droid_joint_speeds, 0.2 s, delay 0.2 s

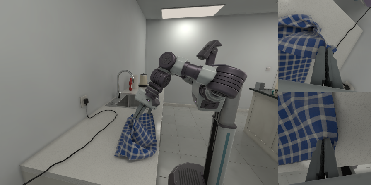R joints 116 -15 -109 89 -67 10 10, 483 135 965, 26 2 -97, 9 -100 0, 3. L joints 154 70 -133 105 -84 -3 43, 499 520 1115, 48 22 -85, 83 19 52, 3. Torso joints 692. Camera 367 1038 1387, 20 -94 -26, -98 -21 1

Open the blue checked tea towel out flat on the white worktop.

[-0.21, -0.03, -0.14, -0.02, 0.10, -0.19, -0.05, 0.95, -0.01, 0.00, 0.00, 0.00, 0.01, 0.00, 0.00, 0.95, 0.000]
